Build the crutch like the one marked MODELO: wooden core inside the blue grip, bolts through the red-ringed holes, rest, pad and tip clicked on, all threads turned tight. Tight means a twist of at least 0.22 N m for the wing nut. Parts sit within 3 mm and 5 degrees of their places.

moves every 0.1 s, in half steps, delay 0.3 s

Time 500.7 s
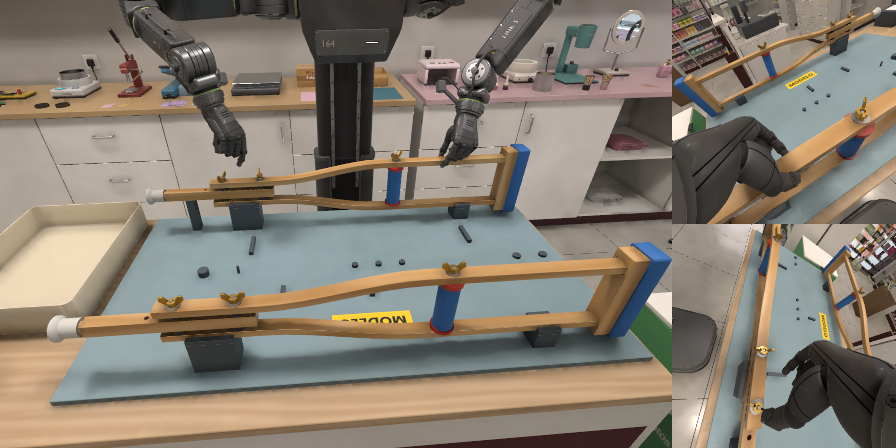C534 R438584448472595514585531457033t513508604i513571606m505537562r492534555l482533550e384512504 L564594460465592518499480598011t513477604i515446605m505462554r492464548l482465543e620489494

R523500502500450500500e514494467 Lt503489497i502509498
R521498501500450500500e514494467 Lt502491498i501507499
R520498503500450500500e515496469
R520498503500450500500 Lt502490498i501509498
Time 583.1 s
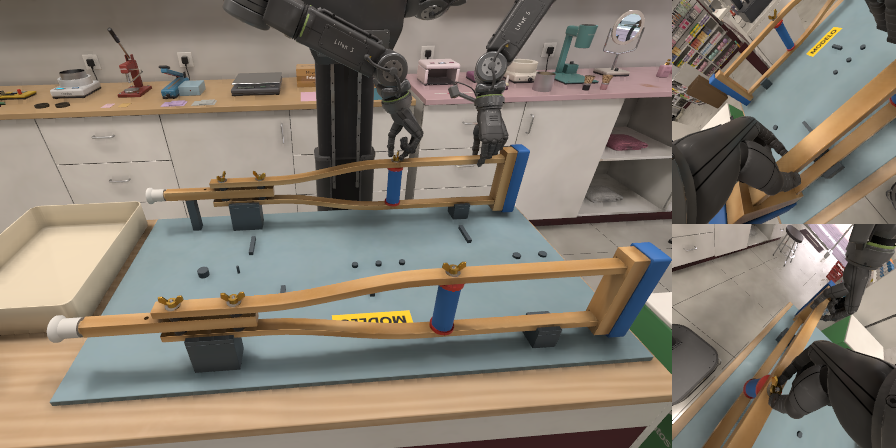C534 R536589458469595500595531499007t513525604i513553606m505537562r492534555l482533550e460507455 L586594462498598521492479597012t512478605i513444606m505463559r492466552l482467547e621484499

R496500499500604500500e513508500
R496498501500604500500 Lm500500501
R494498500500602500500e523506502 Ll500500501
R494498500498602499500e529504502
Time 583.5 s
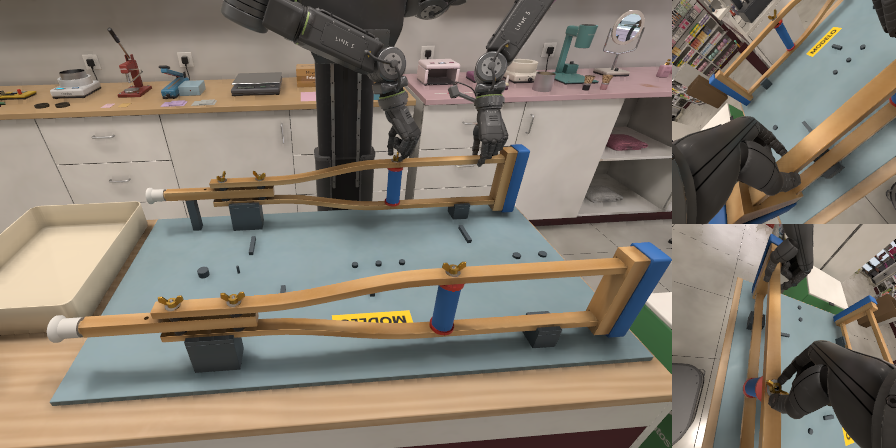C534 R535589458474595518578531445007t513525604i513553606m505537562r492534555l482533550e459508455 L586594462498598521492479597012t512478605i512444606m505463560r492466553l482467548e621484499

R493500502498602499500e535492504
R493498502500604500500e547478506 Lr500501501
R493498502500592500500e550462510
R495498502500560500500
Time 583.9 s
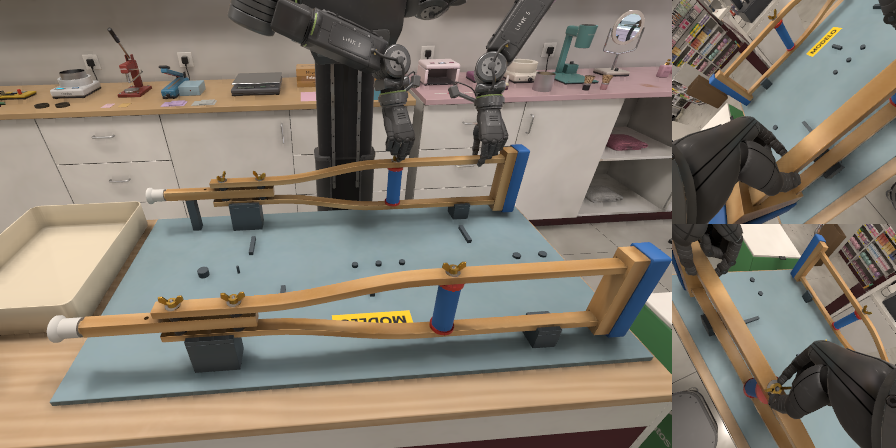C534 R535589458489595530532532411007t513525604i513553606m505537562r492534555l482533550e463510455 L586594462498598521492479597012t512478605i512444606m505464560r492466553l482467549e621484499

Rt502501500
Rt504502500i499500499
Rt506502500
hold
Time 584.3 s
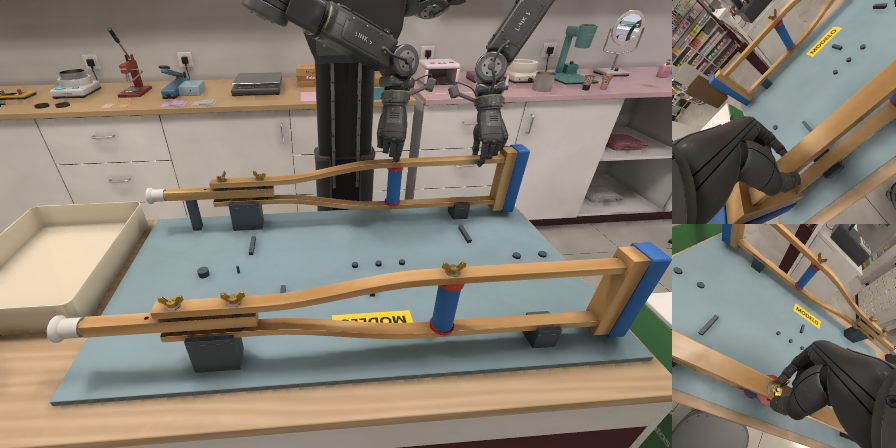C534 R535589458506595531483531407008t509524604i514553606m505537562r492534555l482533550e470505456 L586594462498598521492479597012t512478605i512444606m505464561r492466554l482467549e621484499

R497498503500498500500t507500501i498502500
R499496502500464500500t507499500e492490499
R501490503500418500500t508499500i498502500
R503484503500378500500t508499500e462496495
R505478504500362500500t504502500i499499500e453500494
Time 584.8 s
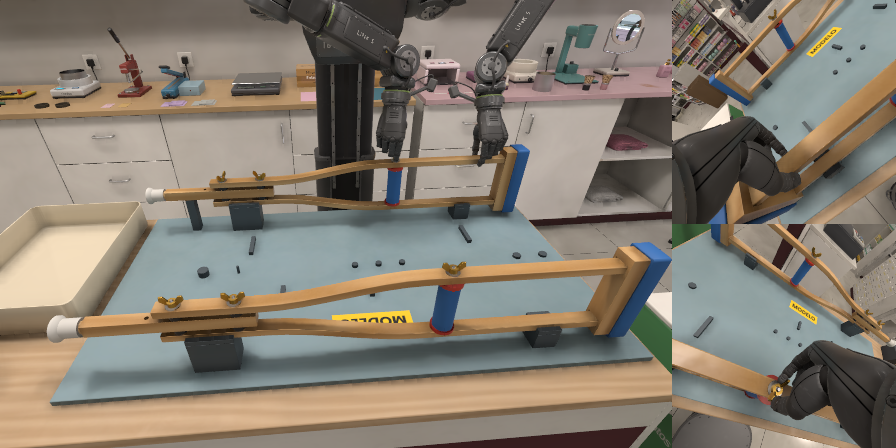C534 R535589458507595531480531407008t509524604i513554605m505537562r492534555l482533550e470504456 L586594462498598521492479597012t512478605i512444606m505464561r492467554l482467549e621484499

R505476504498358499500t499504499i501497499m500500499l500500499e457496495
R502476505498356499500t497503499m500500498r500500499e467486498
R502482507501356498500t497500500i500500501m500499500r500500501l500500501e475490499
R499490508501356498500t498501500i500499500m500500501r499500500l501500500
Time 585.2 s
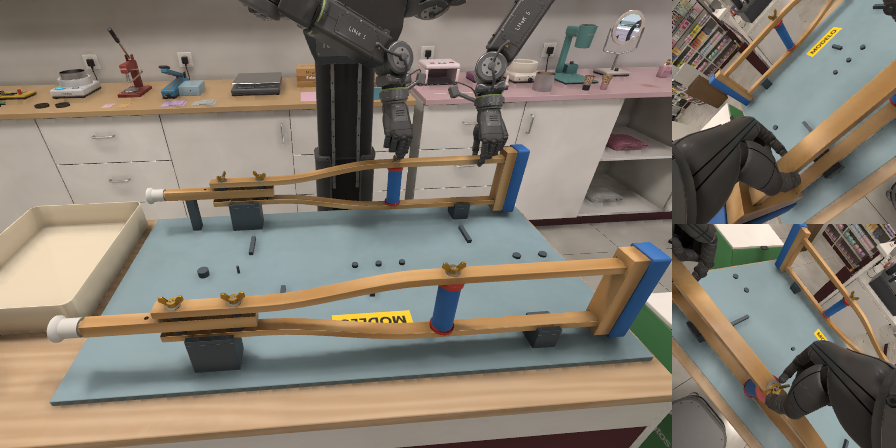C534 R535587458488595530534532412010t516524605i512555605m505537563r492534555l482533550e465503455 L586594462498598521492479598012t512478605i512444606m505464561r492467554l482467549e621484499

R499498508501356498500i500499500m500500499r500500499l500500499
R499506508501358498500t500500501i500499500m500500501r500501500l501500500
R497514508501392498500r500500501l500500501
R498522506501438498500t500499500m500500501r500500501l500500501
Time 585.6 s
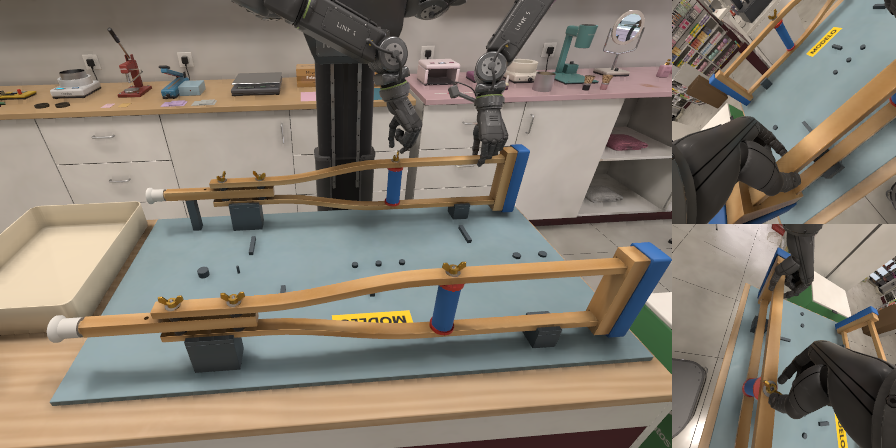C534 R535584459470595511589532467006t513526604i513554605m505536562r492534556l482533550e460501455 L586594462498598521492479598012t512478605i512444606m505464561r492467554l482467549e621484499

R497522503
R499520504500496500500
R497512501500526500500e506496500
R498506499500560500500e508478501
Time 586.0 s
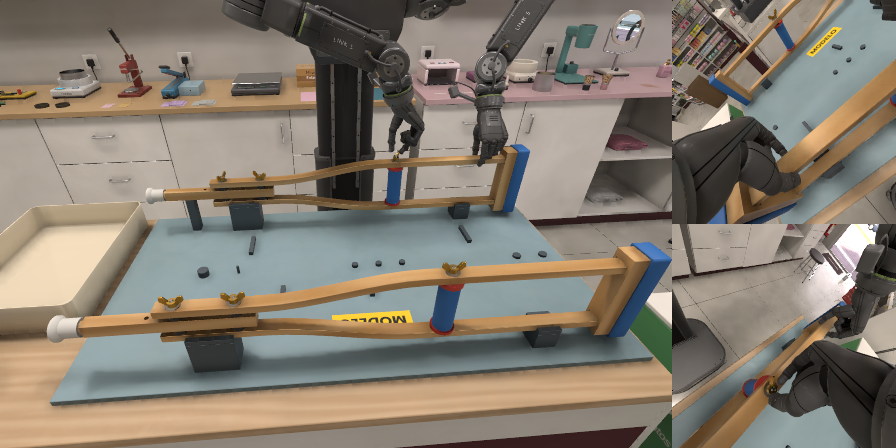C534 R535586459470595491591531529006t513526605i513553605m505536563r492534556l482533550e459508455 L586594462498598521492479597012t512478605i512444606m505464561r492467554l482467549e621484499

R497502497498588499500e502476501
R497500497498600499500e494496500
R497498497498602499500
R497498497500604500500
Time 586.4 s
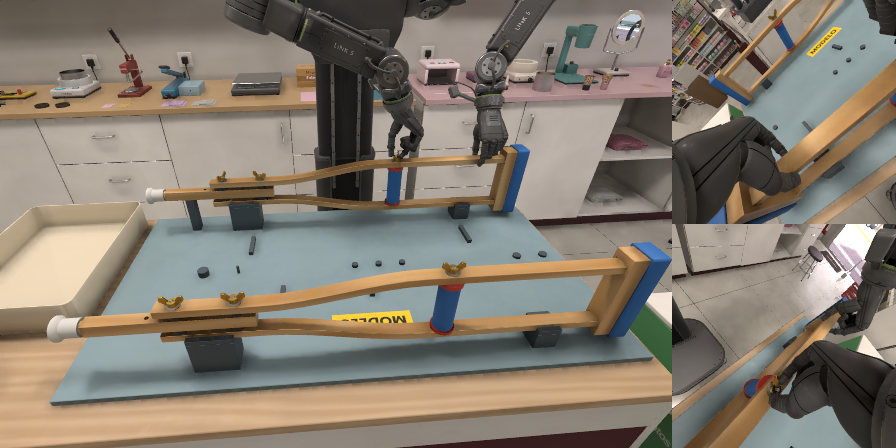C534 R535589459469595494593531519006t513526604i513553605m505536562r492534556l482533550e460508455 L586594462498598521492479597012t512478605i512444606m505464561r492467554l482467549e621484499

R496498499500604500500i500501500
R496498499500604500500
R494498500498604499500
R494498500498604499500
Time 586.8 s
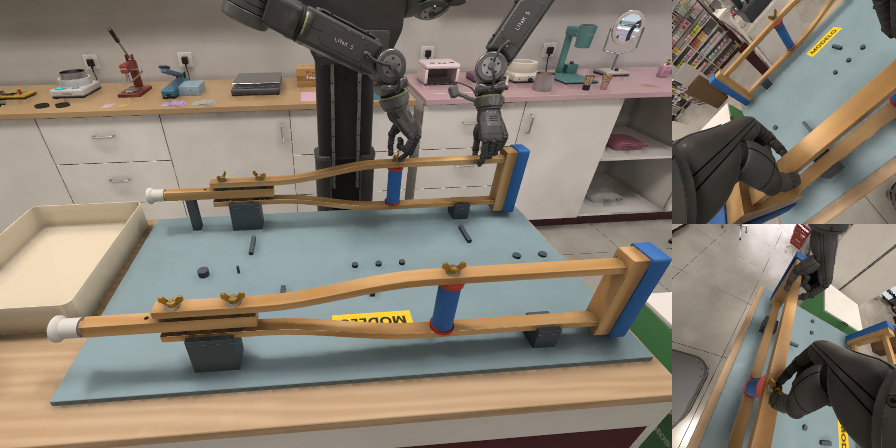C534 R535589458471595512588531464006t513526604i513553605m505536562r492534556l482533550e459507455 L586594462498598521492479597012t512478605i512444606m505464561r492467554l482467549e621484499

R494500500498602499500e523506502
R494500500500602500500e533496503
R493500502500602500500e547474506
R493498502500602500500e548460509
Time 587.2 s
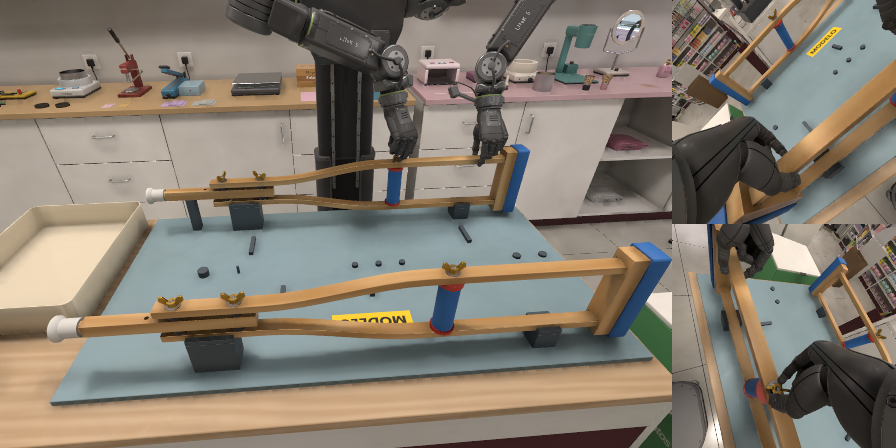C534 R535589458483595526551531420007t513526604i513553605m505536562r492534556l482533550e461510455 L586594462498598521492479597012t512478605i512444606m505464561r492467554l482467549e621484499

R493498502498576499500e540464508
R496498501498544499500i499499500
hold
Rt505501501
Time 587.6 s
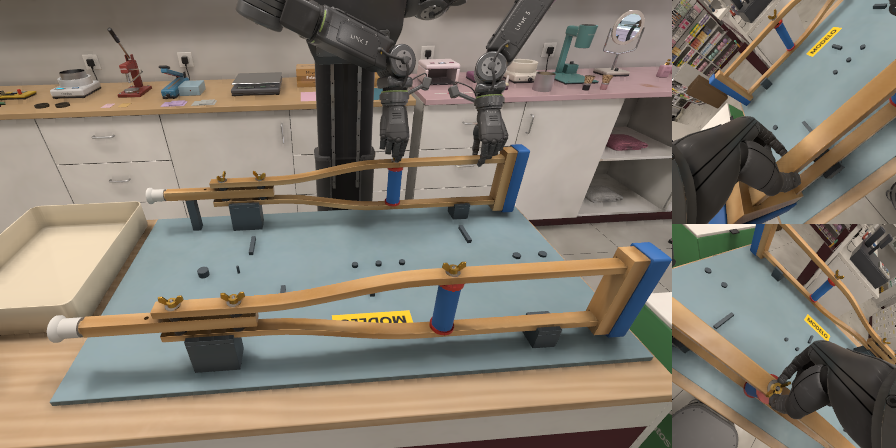C534 R535589458501595532497532405007t512525604i513554605m505536563r492534556l482533550e467507456 L586594462498598521492479597012t512478605i512444606m505464561r492467554l482467549e621484499

hold
Rt507502500
R497498503500506500500 Lt500495499
R497498503500522500500t508503500
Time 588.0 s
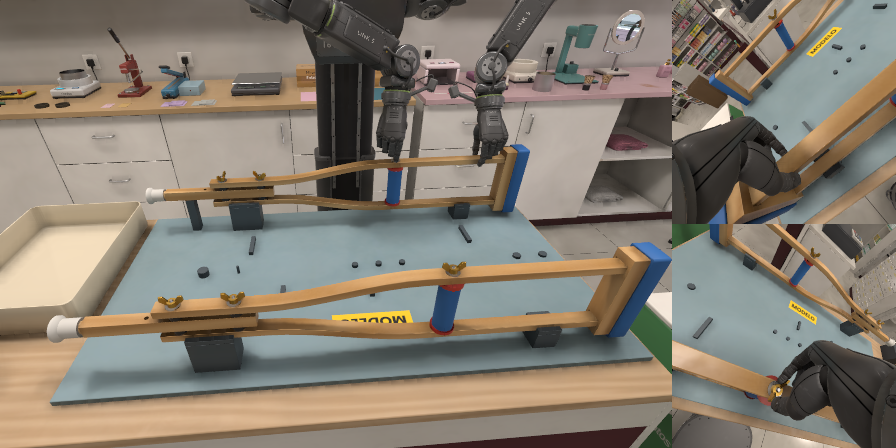C534 R535589458507595530479531407008t509524604i513553606m505536563r492534556l482533550e470504456 L586594462498598521492479597012t512478605i512444606m505464561r492467554l482467549e621484499

R494498504500536500500t509503500
R494498504500546500500i498499499e504522499
R494498504501544503500t511504499e503532499
R494498504501532503500
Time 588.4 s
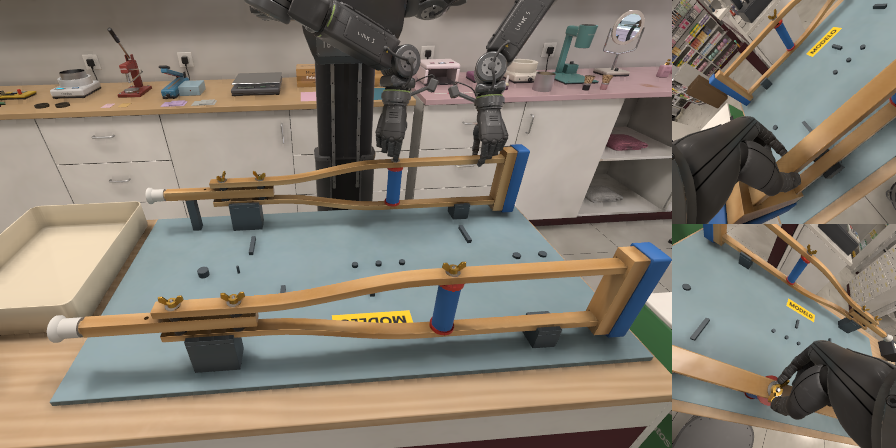C534 R535589458509595530474531409008t508524605i513553606m505536563r492534556l482533550e470504456 L586594462498598521492479597012t512478605i512444606m505464561r492467554l482467549e621484499

Rt513505500 Lr500499499
R495498502500506500500t514505500 Li500504499l500500499
hold
Rt516506499i497500500 Li500503500
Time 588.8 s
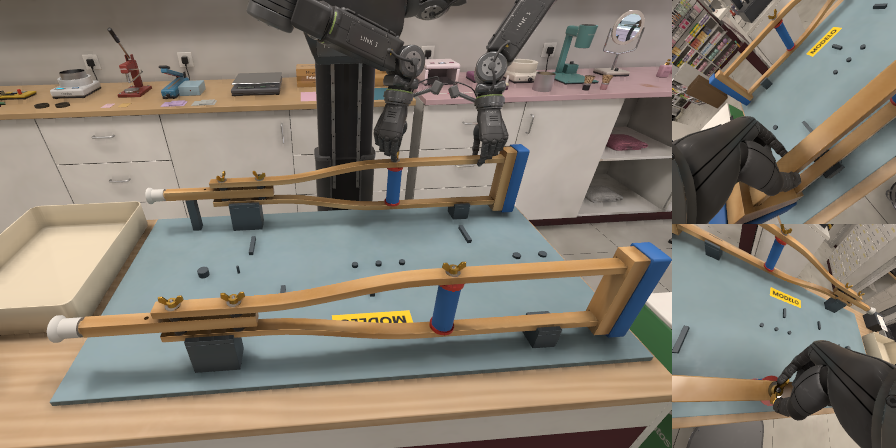C534 R535589458515595527455531417008t506524604i514553605m505536563r492534556l482533550e471508456 L586594462498598521492479597011t513478605i513445605m505463561r492467554l482467549e621484499

Rt517506499
R494498504500512500500 Lt500495499
R494500504500526500500t518506499e512502502
R494500504499536502500t519507498e516496504
R494498504501540503500t520507498i497499499e518490504 Lr500500501l501500501
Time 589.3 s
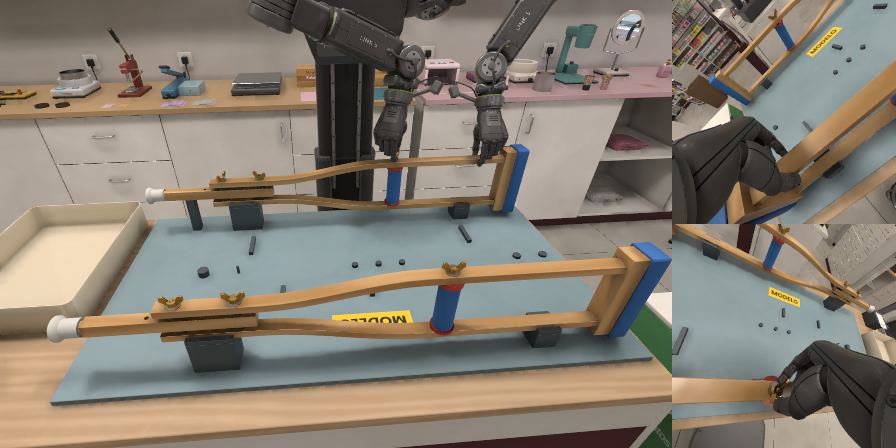C534 R535589458515595527454531417008t506525604i513553605m505536563r492534556l482533550e471509456 L586594462498598521492479597012t513478605i512444606m505463561r492466553l482467548e621484499

R494498504501530503500
Rt521507497
R497498501500508500500i497498500 Lt501496499
hold
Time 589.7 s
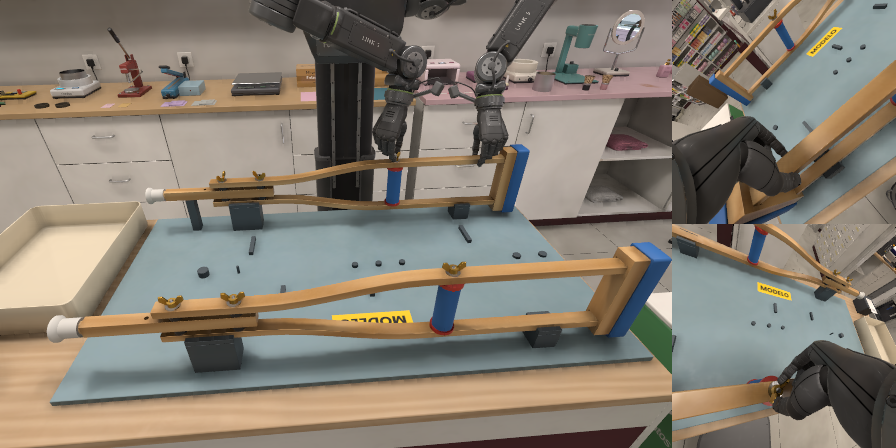C534 R535589458519595524442531425008t508525604i513553605m505536563r492534556l482533550e472508456 L586594462498598521492479598012t512478605i512444606m505463561r492466554l482467548e621484499

Rt518508497
hold
hold
Rt516508497
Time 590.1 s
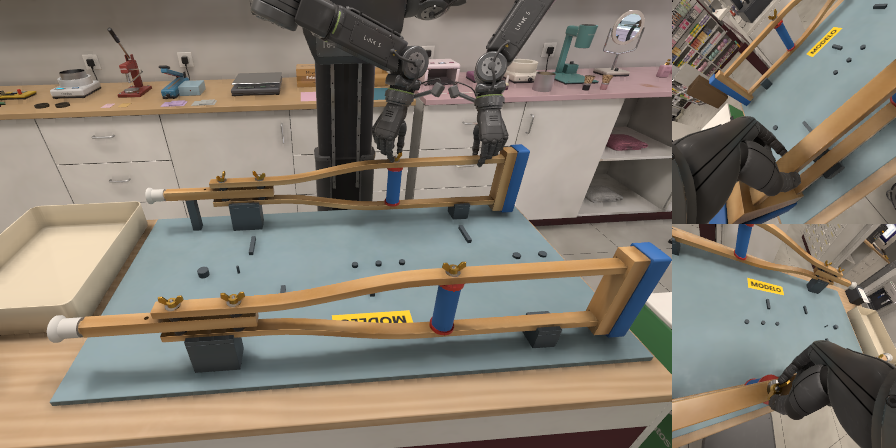C534 R535589458521595523436531429008t512525604i513554606m505536563r492534556l482533550e473508457 L586594462498598521492479598012t513478605i512444606m505463561r492466554l483467549e621484499

Rt515508497
Ri498497498
hold
hold
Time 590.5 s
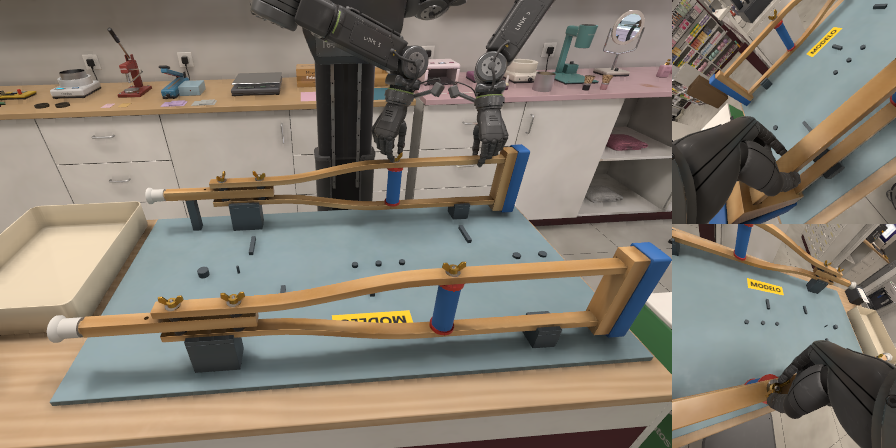C534 R535589458521595523436531429008t515525604i512554606m505536563r492534556l482533550e473508457 L586594462498598521492479598011t513477605i512443606m505463561r492466554l483467549e621484499

R499498504500518500500t513508498e506494502
R497498503500532500500i498496499e516494504
R497498503500546500500e519492505
R497500503500548500500t513508497e519494505
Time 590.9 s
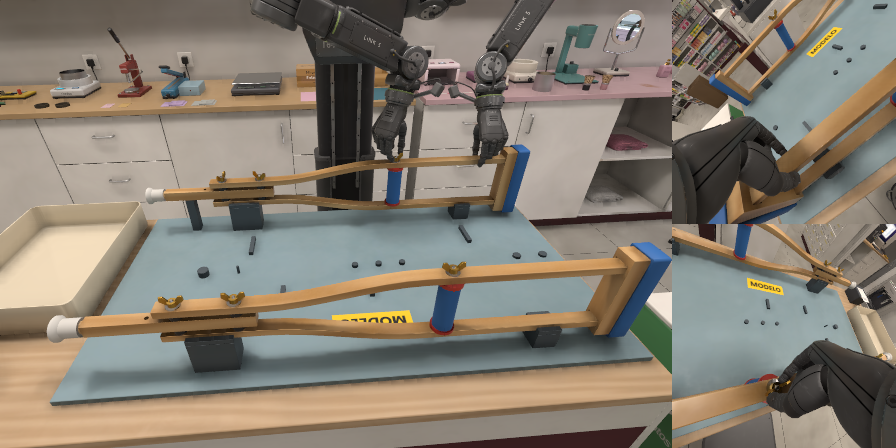C534 R535589458521595523436531429007t516526604i513554605m505537563r492534556l482533550e473508457 L586594462498598521492479598011t513477605i512443606m505463561r492466554l483467549e621484499

R496500505502550501500t514508497i498495499
R496498505502548501500t515508497e511494504
R496498505502534501500
R496498505500520500500t519510497
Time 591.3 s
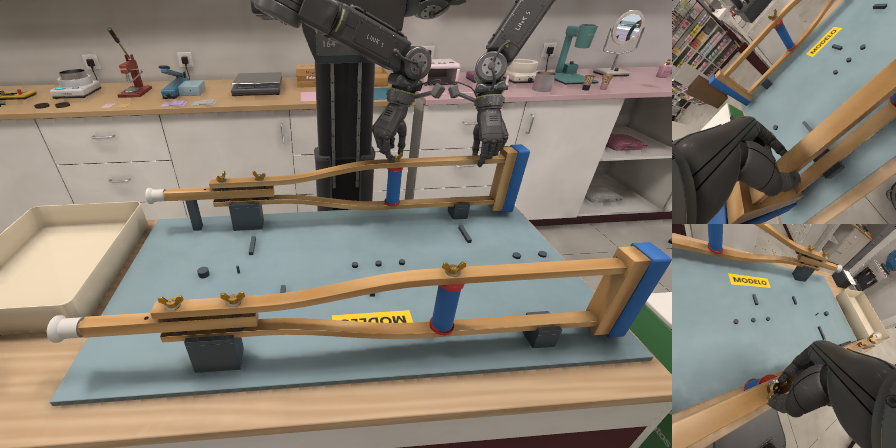C534 R535589458525595518423531444008t511525605i513554605m505537563r492534556l482533550e475506457 L586594462498598521492479598011t513477605i512443606m505463561r492466554l483467549e621484499

hold
hold
Rt522511497
hold
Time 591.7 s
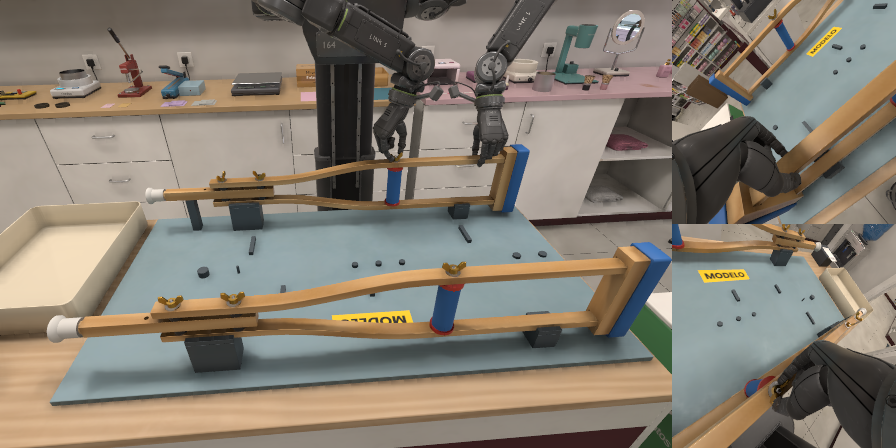C534 R535589458528595513414531460008t506524604i513553605m505536563r492534556l482533550e477505458 L586594462498598521492479597012t513479605i512444606m505463561r492466554l483467549e621484499

R499498504502486501500t524508497i497501500
R499498502502456501500t525507496i497502499e489510496
R499498502502428501500t525507496i497502499e481520493
R500498500502412501500i497502499e469522491
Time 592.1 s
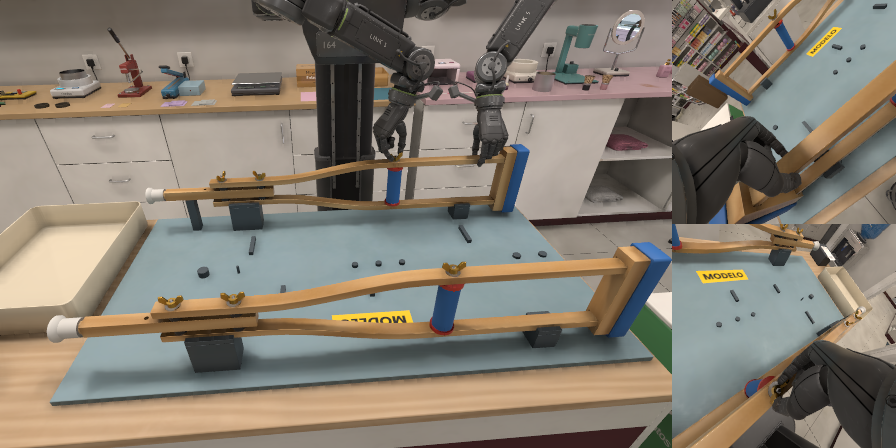C534 R535589458529595512414531460008t506524604i513553605m505536563r492534556l482533550e477505458 L586594462498598521492479597012t513479605i512444606m505463561r492466554l483467549e621484499

R500494500502420501500t521506497i497502500
R500486500500442500500t517505497
R500472500500466500500t513503498i497501500
R500460500t511502498 Lt500498500
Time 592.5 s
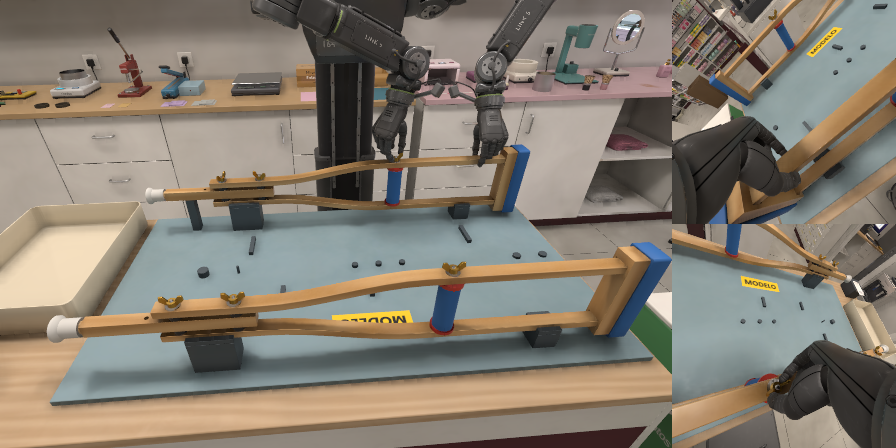C534 R535589458521595523437531429008t517526603i512556605m505537563r492534556l482533550e474507457 L586594462498598521492479598011t513477605i512443606m505463561r492466554l483467549e621484499

R499464502t501500500i498499500e499472502
R497476501t489495503i500499500
Rt485494503
hold
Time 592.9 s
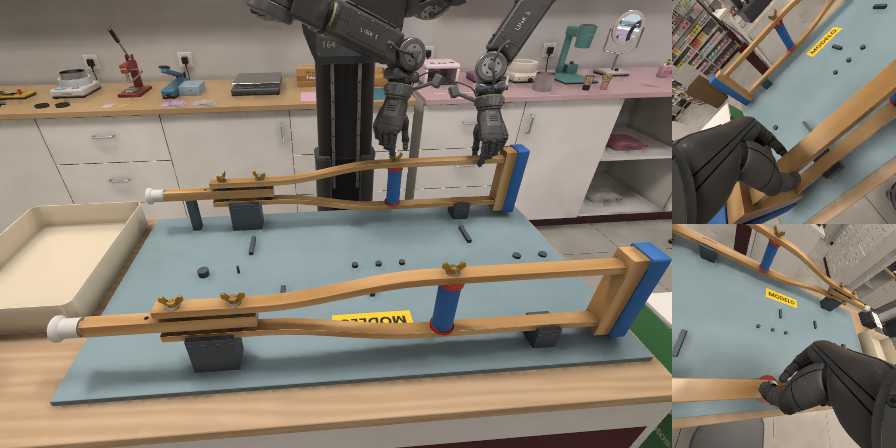C534 R535584458515595527453531417006t531528602i512557605m505537563r492534556l482533550e471505456 L586594462498598521492479598012t513478605i512444606m505463561r492466554l483467549e621484499

Rt491498500
Rt495499500
Rt497497500i500502500 Lt500497499i501503499
Rt499492500i500508500 Lt500499500i500501500
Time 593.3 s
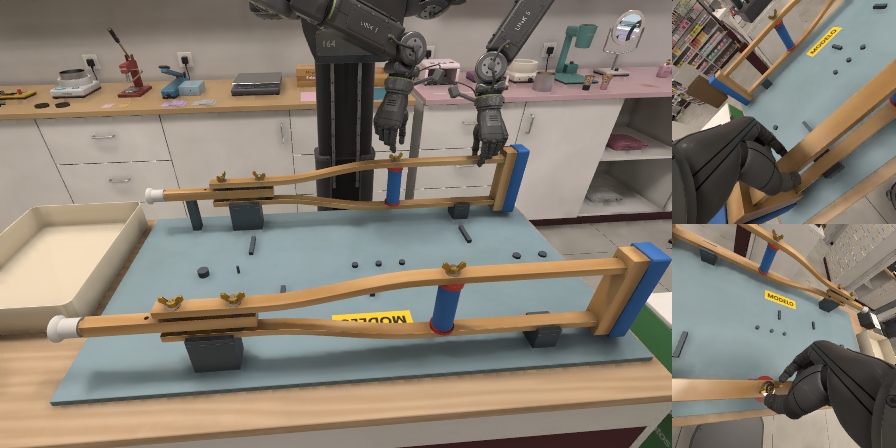C534 R535582458515595527453531418012t516522605i512557605m505536562r492534556l482533550e471502456 L586594462498598521492479597012t513478605i512444606m505463561r492466554l483467549e621484499

Rt500487500i500513500 Lt500501500i500499500
Rt500489500i500511500 Lt500502500i500499500
Lt500502500i500498500
Rt500497500 Lt500503500i500497500
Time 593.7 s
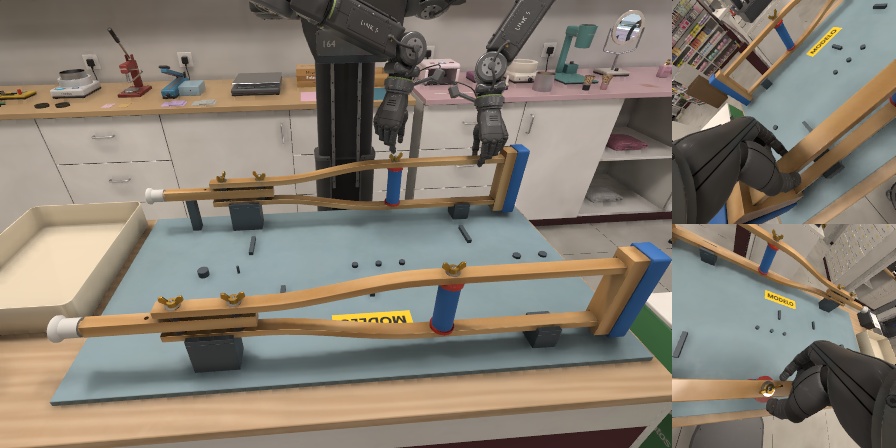C534 R535582458515595527453531418019t512517605i512561605m505536563r492534556l482533550e471502456 L586594462498598521492479597013t513479605i512443606m505463561r492466554l483467549e621484499

Ri500501500 Lt500505500i500494500
Lt500509499i500491499m500500501r500500501
Li500492499l500500501
Lm500500501
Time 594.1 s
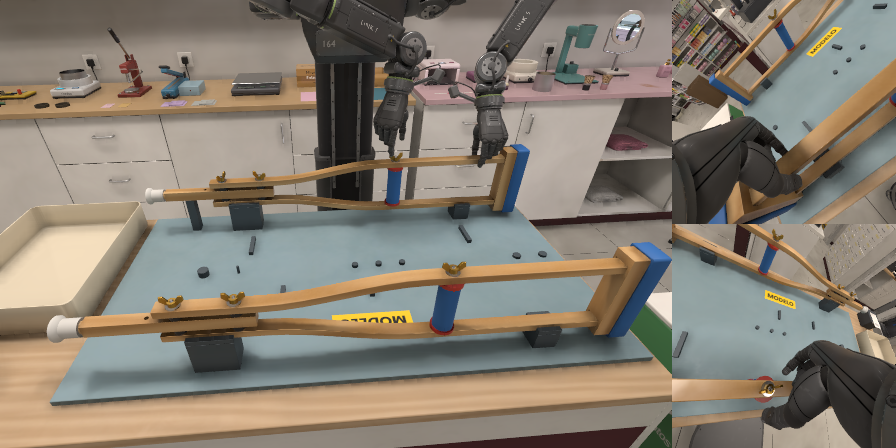C534 R535582458515595527453531418032t513509605i512570605m505536563r492534556l482533550e471502456 L586594462498598521492479597017t513481605i512441606m505463561r492466554l483467549e621484499

Li500498500m500500501r500501500
hold
R497496503 L497496503i500501500
R497480503e505480504 L497482503i500501500
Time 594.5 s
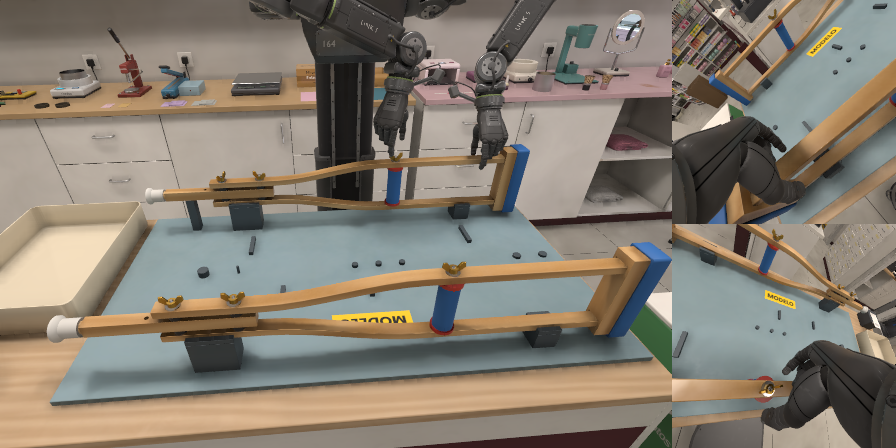C534 R535582458515595527453531418033t513508605i512570605m505536563r492534556l482533550e471502456 L586594462498598521492479597029t513489604i512432605m505463562r492466555l482467550e621484499

R497460503500498500500e498460506 L499464504t500503501i500498500
R490450503500488500500e493442508 L499450504i500497500e494456523
R482448504500476500500e483434511 L497442508t500502500e497454533
R475452506500464500500e476430513 L496432516e498450546
R470456506500458500500e471432515 L496422524e500446559
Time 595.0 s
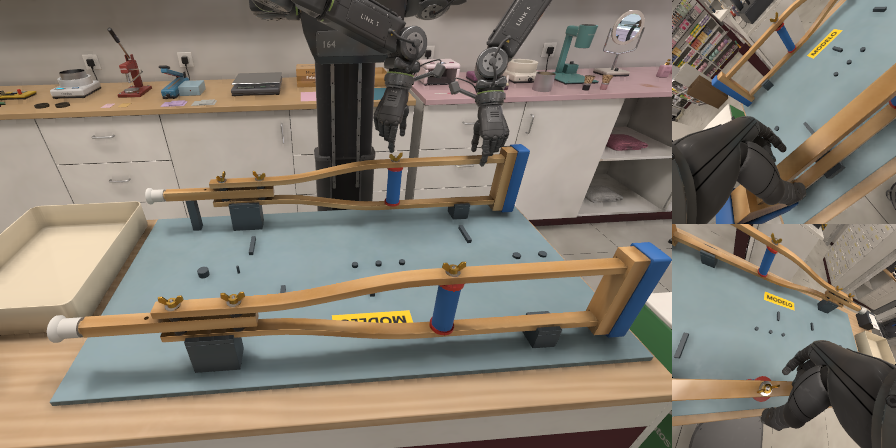C534 R535579458515595527453531417033t513508605i512570605m505536563r492534556l482533550e471499457 L586591462498598521492479598031t513491605i512431605m505463562r492467555l482467550e620481500

R469458508500456500500e464444512 L495414530e499442574
R470460506500458500500e459458508 L494412534e498446580
R472462507500460500500 L495424532e499456574
R475466506500464500500 L495440526e498468559
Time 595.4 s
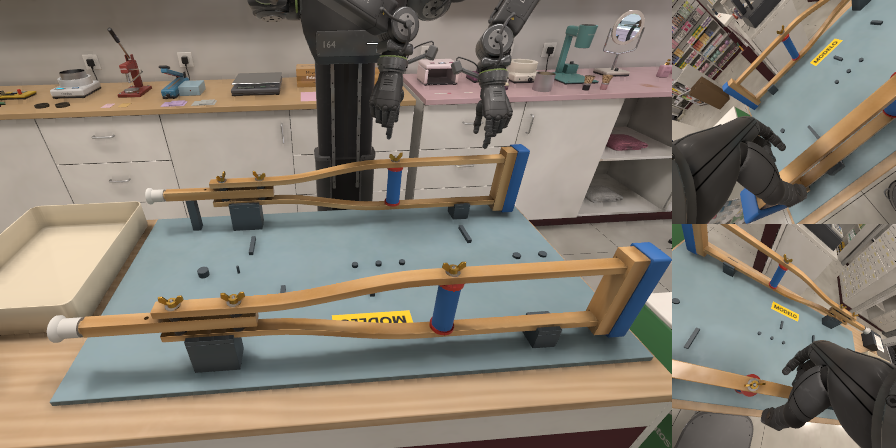C534 R531571459509595530471531409033t513508605i512570605m505536563r492534556l482533550e467488459 L586579465498598521492479598033t513492604i512429605m505463562r492467555l482467550e620473508

R479474505500470500500 L496464516e498482535
R484480503500478500500
R489488500500486500500
hold
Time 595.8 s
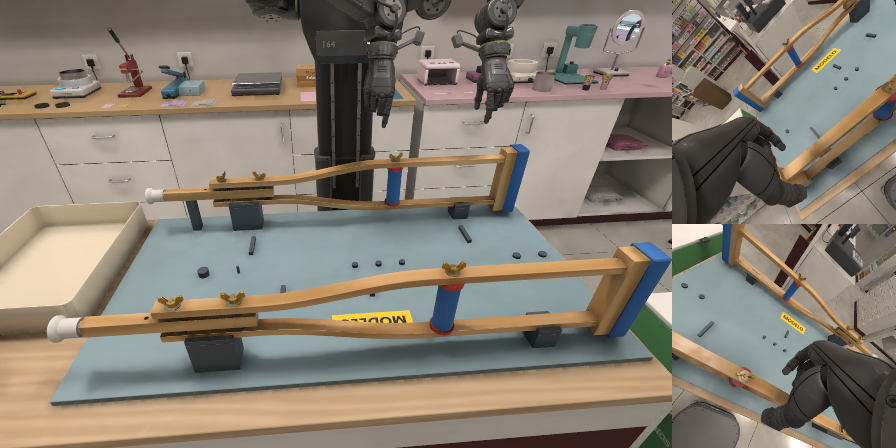C534 R526565460502595531493531405033t513508605i512570605m505536563r492534556l482533550e460481460 L585567470498598520492480598033t513492604i512429605m505463562r492467555l482467550e621465521

hold
hold
hold
hold
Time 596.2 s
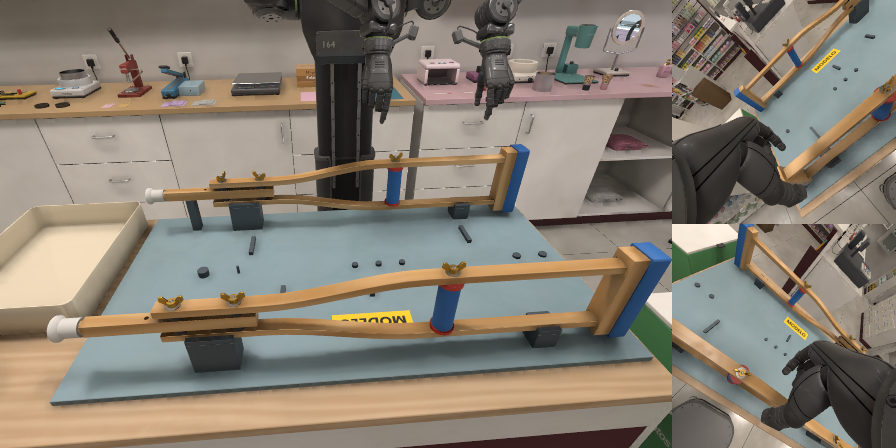C534 R525563460500595531501531405033t513508605i512570605m505536563r492534556l482533550e457480461 L585565470498598521492479597033t513492604i512429605m505463562r492467555l482467550e621464523

hold
hold
hold
hold
